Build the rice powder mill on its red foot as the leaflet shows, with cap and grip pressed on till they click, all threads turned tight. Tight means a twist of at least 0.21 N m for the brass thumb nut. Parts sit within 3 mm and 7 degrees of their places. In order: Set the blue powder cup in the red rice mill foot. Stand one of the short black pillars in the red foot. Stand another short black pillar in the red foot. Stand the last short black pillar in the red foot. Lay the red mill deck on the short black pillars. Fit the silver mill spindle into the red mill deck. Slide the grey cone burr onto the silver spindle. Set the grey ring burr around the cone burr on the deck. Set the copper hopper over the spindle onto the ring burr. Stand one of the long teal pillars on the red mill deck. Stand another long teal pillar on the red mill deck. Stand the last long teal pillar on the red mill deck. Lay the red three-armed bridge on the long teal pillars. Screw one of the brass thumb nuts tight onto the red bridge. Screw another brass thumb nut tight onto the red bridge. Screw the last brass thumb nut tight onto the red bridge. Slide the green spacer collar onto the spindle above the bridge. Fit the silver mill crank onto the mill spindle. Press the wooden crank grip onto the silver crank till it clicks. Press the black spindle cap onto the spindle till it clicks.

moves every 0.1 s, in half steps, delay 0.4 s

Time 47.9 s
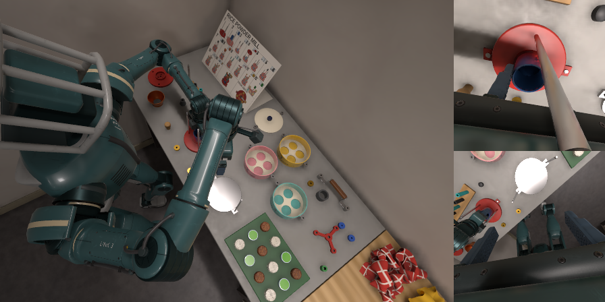C564 R505658325500600500505500400110e479616256 L485740388498600498553499415051e442683450

L500486500
L500460500
L500434500
L500418500
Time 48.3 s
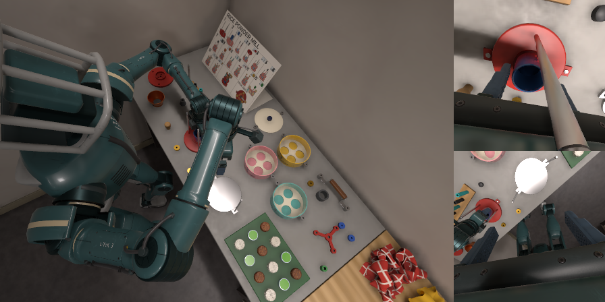C564 R505658325500600500505500400110e479616256 L485740388498600498553500415060e442683450

L500406500
L500396500500498502500
L502390502502492502500e522462498
L505390507504482499500e524446496
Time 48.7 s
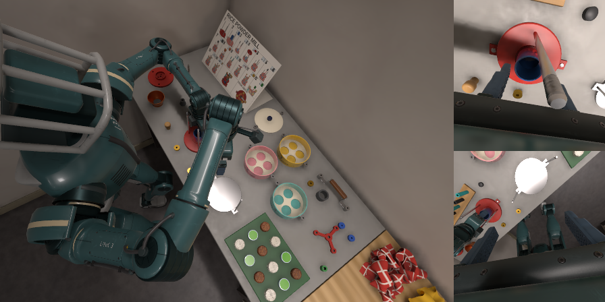C564 R505658325500600500505500400110e479616256 L485728388498600499553500415060e443679450

L510402513508466499477e522432496
L513422518514450500500e520432497
Re500502500 L515450520518438499500e515436494
L516476522518434497500e509440492
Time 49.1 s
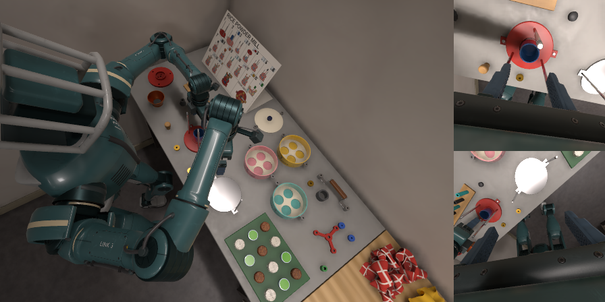C564 R505658325500600500505500400110e479616256 L486705389499600500559501419060e447670450

L516492524518432497500e505446493
L514502524518432497500e507456491
L514508524518432497500e508462489
L514508524518432497500e510464486
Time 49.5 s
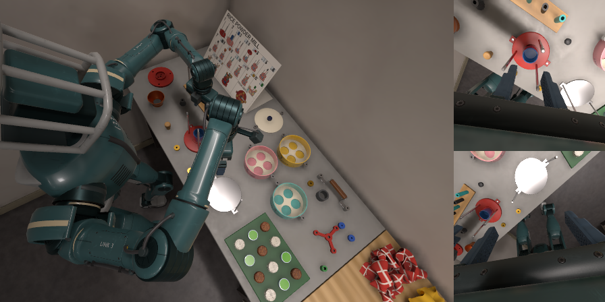C564 R505658325500600500505500400110e479616256 L489693393498599511587507451037e451656449

L514508522518432497500e510464486
L514508522520434497500e514468484
L514508522520434497500e513466482
L513508520518432499500e513470482
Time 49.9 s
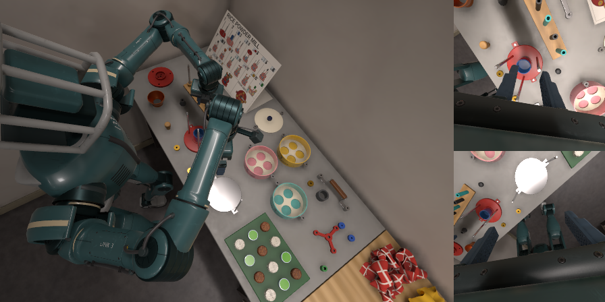C564 R505658325500600500505500400110e479616256 L492694398492597521600509501037e452648447

L511506518514432502500e513474482
L511508518511432506500e514484484
L511508516508432511500
L508508515505432515500
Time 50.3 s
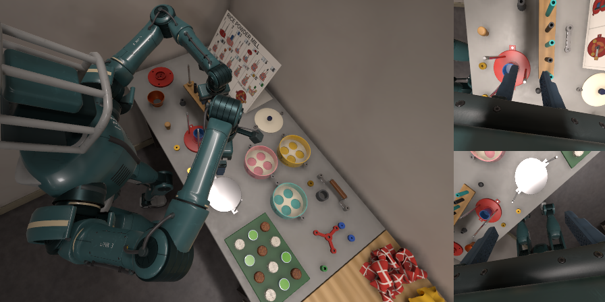C564 R505658325500600500505500400110e479616256 L495696403481594528587503549037e455641443

L508508513501434518500
L510506513499434518500
L512506510499434518500e510512496
L512508510499432518500e506512499
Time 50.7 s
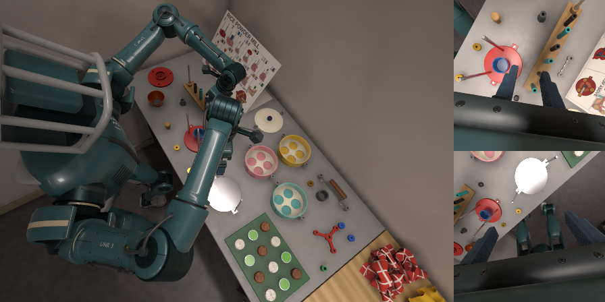C564 R505658325500600500505500400110e479616256 L497697406461590519551505586037e458640440

L514508510501432518500e502516502
L516508512501434518500e501520504
L518510511499434516500e499518506
L518518509499432516500e496524511
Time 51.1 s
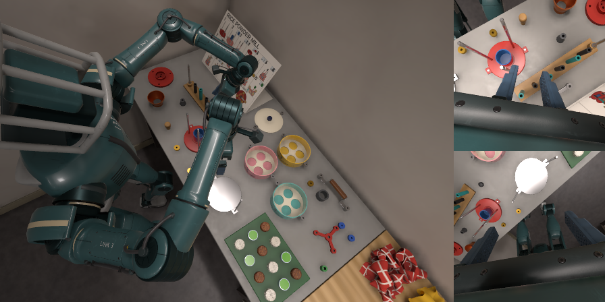C564 R505658325500600500505500400110e479616256 L499698409445584494503509600037e460643439

L518538509501436518500e494534511
L518564511501440516500
L516586510500452512500
L509600507499468508500
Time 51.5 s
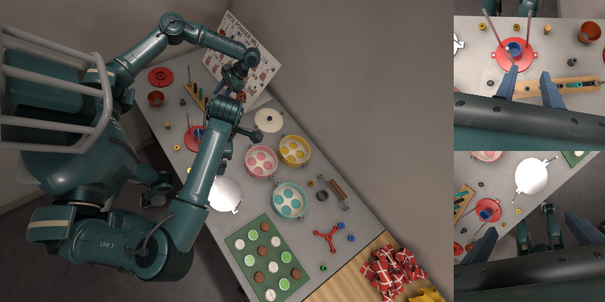C564 R505658325500600500505500400110e479616256 L503701411445576465453507588037e460647441

L504594501501484504500
L502572500500494500500e513526492
L502542500e509512491
L500518500
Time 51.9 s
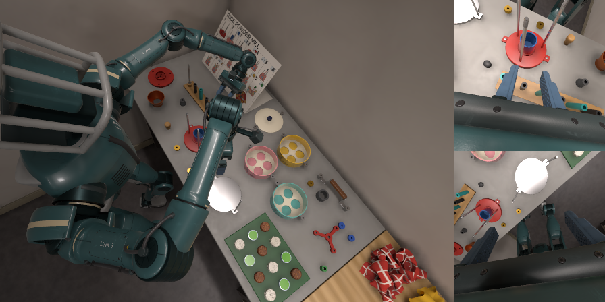C564 R505658325500600500505500400110e479616256 L506718413453570447425500566037e460657442

hold
hold
hold
L498516502
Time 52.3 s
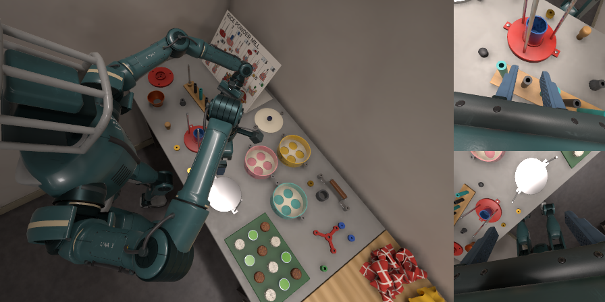C564 R505657325500600500505500400110e479616256 L506728413454570445423500564037e462662440

L496534503
L496544501e501530496
L498542500e499532496
L500538500
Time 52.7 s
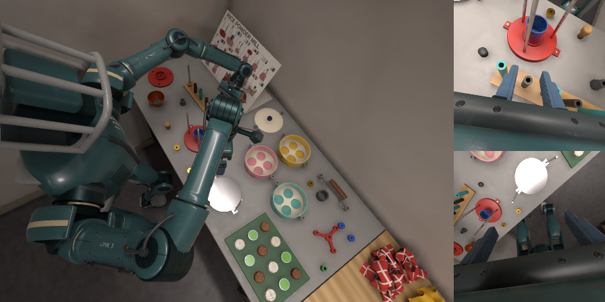C564 R505658325500600500505500400110e479616256 L506730413455570445423500564037e462662440

L500530500
L500518500
hold
hold
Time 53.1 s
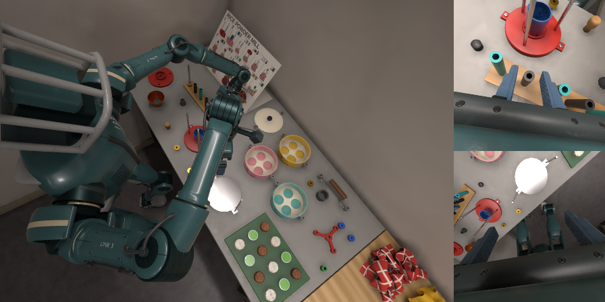C564 R505658325500600500505500400110e479616256 L506738413454570445423500564037e463669439

L502498500500498500463
hold
L500500500
hold
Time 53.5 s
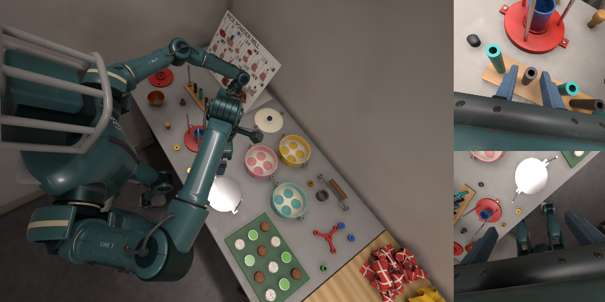C564 R505658325500600500505500400110e479616256 L506741413454570445423500564037e463670438

hold
hold
hold
hold
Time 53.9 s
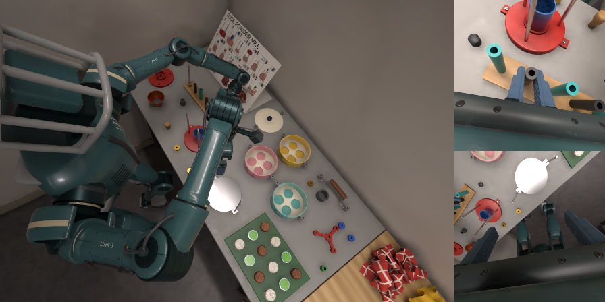C564 R505658325500600500505500400110e479616256 L506741413455570445423500564015e463670439

L500474500
L500446500
L500418500
L498404498e481448521
L494396491500498500500
L489394480500494502500
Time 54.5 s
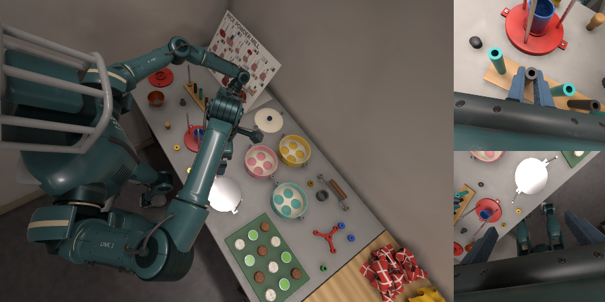C564 R505658325500600500505500400110e479616256 L506735413455570445423500564015e462667440

L482398466500490502500
L477406455500486500500
L471414444498484500500
L468424440498482500500e457472521
